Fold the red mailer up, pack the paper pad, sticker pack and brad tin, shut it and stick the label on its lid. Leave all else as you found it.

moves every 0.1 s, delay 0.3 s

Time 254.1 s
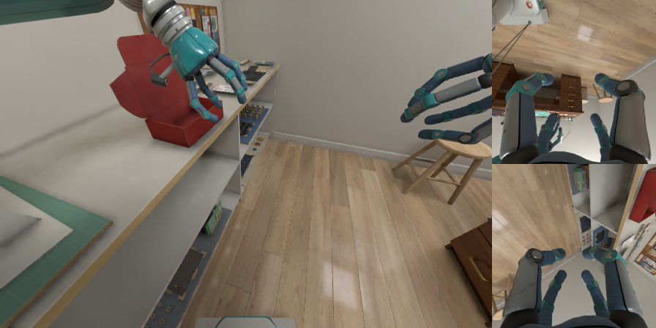C542 R570526313475580554495443582038t500474623i526500623m500526623r474500623e642493242 L491529338557582499443540572083t500548624i547500624m500452623r452500623e407490292 E500542

B497486505
B497486506
B496487508
B496487508
B496487505
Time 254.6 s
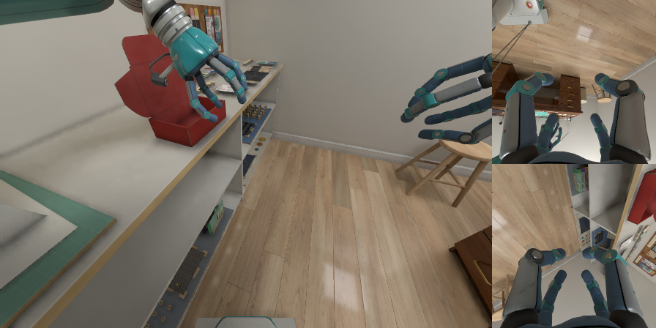C542 R570526313475580554495443582038t500474623i526500623m500526623r474500623e642493242 L491529338557582499443540572083t500548624i547500624m500452623r452500623e406490292 E500542

B496488507
B497488507
B497488508
B497488510
B496489510
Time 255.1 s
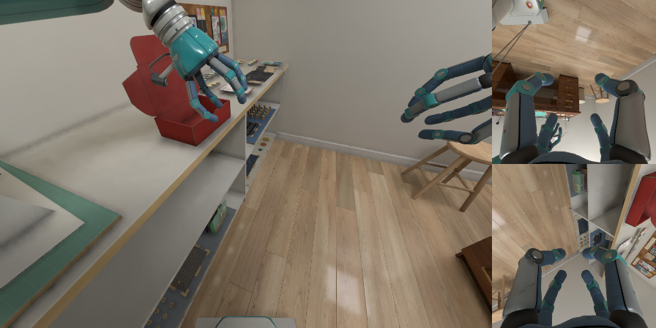C542 R570526313475580554495443582038t500474623i526500623m500526623r474500623e642493242 L491529338557582499443540572083t500548624i547500624m500452623r452500623e406490292 E500542

B496489509
B497490507
B497490508
B497490511
R499498499 B497491510
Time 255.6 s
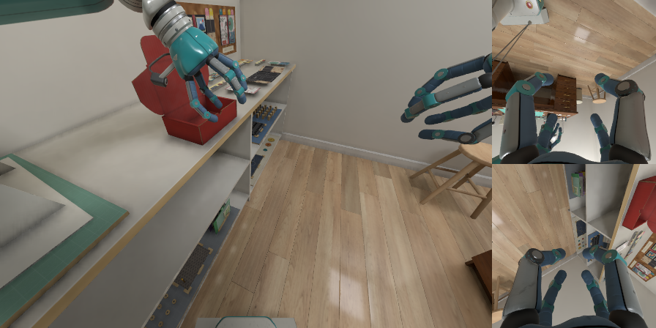C542 R570526313475580554495443582038t500474623i526500623m500526623r474500623e642493242 L491529338557582499443540572083t500548624i547500624m500452623r452500623e406490292 E500542

B497492509
B497492509
B497492509
B497493510
B497493509
